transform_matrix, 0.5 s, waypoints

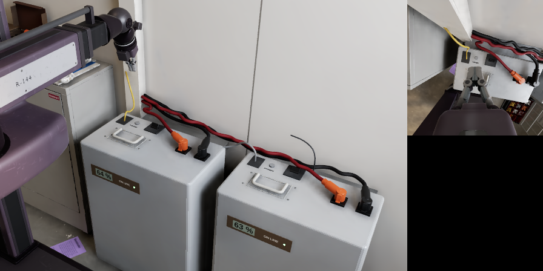R -15 634 774, -10 37 -92, 97 25 0, 0. Camera 834 -428 1383, -40 74 -54, 87 49 3
matrix: -0.233 0.968 -0.097 -0.015 0.894 0.252 0.371 0.634 0.383 0.000 -0.924 0.774; gripper: 0.000

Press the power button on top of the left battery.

matrix: -0.232 0.968 -0.099 -0.015 0.889 0.252 0.382 0.634 0.394 0.000 -0.919 0.647
